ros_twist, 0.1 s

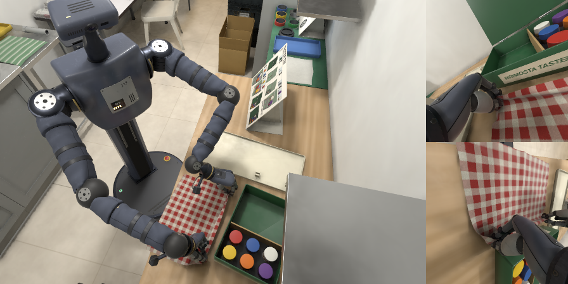R 709 -108 23, 64 11 -76, -70 49 -52, 0, tips 15 43 124, 26 50 126, 6 48 126, -10 43 56, -22 42 51. L 590 148 22, 25 11 -96, -70 -66 -26, 0, tips 16 -41 125, 25 -51 125, 7 -49 125, -10 -43 56, -22 -41 51. Base. Camera 874 -206 1002, -44 40 -81, 67 74 0

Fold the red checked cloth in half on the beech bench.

right_twist: {linear: {x: 0.012, y: -0.011, z: 0.002}, angular: {x: 0.00, y: 0.00, z: 0.00}}
right_gripper: {position: 0.001}
right_thumb: {thumb_x: -0.006, thumb_y: -0.041, thumb_z: 0.017}
right_index: {index_x: 0.005, index_y: 0.029, index_z: 0.010}
right_middle: {middle_x: 0.002, middle_y: 0.033, middle_z: 0.014}
right_ring: {ring_x: -0.001, ring_y: 0.000, ring_z: 0.010}
right_little: {little_x: 0.000, little_y: 0.000, little_z: 0.000}
left_twist: {linear: {x: 0.006, y: 0.012, z: 0.003}, angular: {x: 0.00, y: 0.00, z: 0.00}}
left_gripper: {position: 0.000}
left_thumb: {thumb_x: -0.005, thumb_y: 0.051, thumb_z: 0.025}
left_index: {index_x: 0.007, index_y: -0.027, index_z: 0.011}
left_middle: {middle_x: 0.005, middle_y: -0.032, middle_z: 0.013}
left_ring: {ring_x: -0.009, ring_y: 0.007, ring_z: 0.012}
left_little: {little_x: 0.000, little_y: 0.000, little_z: 0.000}
cmd_vel: {linear: {x: 0.000, y: 0.000}, angular: {z: 0.00}}
